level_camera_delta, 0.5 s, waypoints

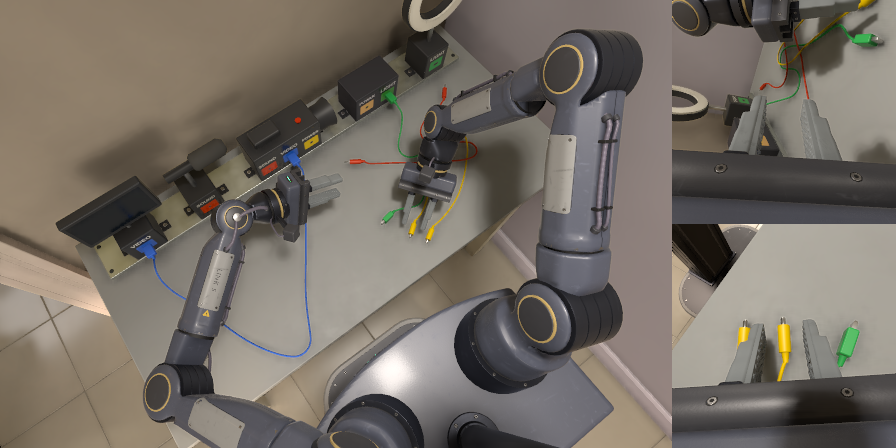R 140 911 349, -22 75 -62, -95 0 32, 31. L -34 822 393, 84 32 44, -14 91 -40, 29. Base. Camera 954, -4 94 35, 100 4 0

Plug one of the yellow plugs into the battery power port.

R501528499500501499500 L500500500500500500500 B500500500
